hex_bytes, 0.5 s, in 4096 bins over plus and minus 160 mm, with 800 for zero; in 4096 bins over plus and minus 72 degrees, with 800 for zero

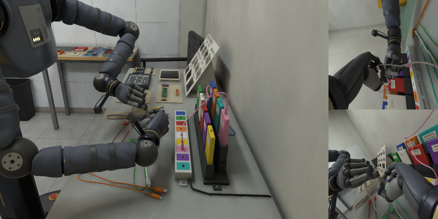R -57 405 792, -44 21 87, 81 -32 49, 4, tips 18 32 107, 18 59 108, 6 45 63, -10 42 56, -22 42 51. L -50 374 783, 91 39 -10, -8 40 91, 0, tips 17 -41 106, 20 -50 108, 7 -45 65, -10 -42 58, -21 -41 52. Base. Camera 1265, 0 44 90, 100 -1 0

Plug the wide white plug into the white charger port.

800800800800800800FFF8008008008008008008008008008008008008008008007FB8007EF800800800CBA7F290181C7D16AA8127F480787A80380D8517F881A85E800800800
